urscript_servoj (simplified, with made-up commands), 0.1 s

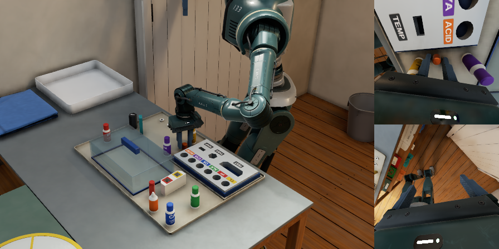R joints -7 118 27 129 123 -87 46, 306 -294 350, 0 0 -100, 0 -100 0, 110. L joints 17 65 -45 122 56 -83 158, 320 298 25, 0 0 -100, 94 35 0, 29. Torso joints 439. Base. Camera 353 1710 985, -2 -85 -53, -100 3 0
right: servoj([-0.1155, 2.0594, 0.4715, 2.2439, 2.1533, -1.5111, 0.8016])
right: rq_move(0)
left: servoj([0.3018, 1.1346, -0.7793, 2.1253, 0.9766, -1.4445, 2.7601])
left: rq_move(189)
set_torso([0.439])
set_base([0.000, 0.000, 0.0000])

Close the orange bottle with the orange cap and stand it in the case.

left: rq_move(255)
set_base([0.000, 0.000, -0.0001])
